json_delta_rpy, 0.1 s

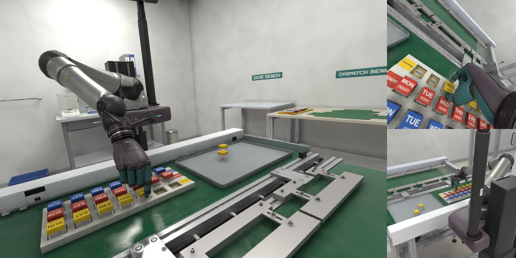R 607 -196 40, 0 0 -100, 100 1 0, 14, tips 15 27 124, 15 67 125, 6 45 62, -10 43 56, -22 42 51. Base. Camera 1067 -345 286, -80 56 -21, 59 81 -8

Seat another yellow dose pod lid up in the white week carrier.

{"arm": {"grip": 0.00, "thumb": {"thumb_x": 0.4, "thumb_y": -6.8, "thumb_z": 1.9}, "index": {"index_x": -0.6, "index_y": 6.1, "index_z": 1.8}}}
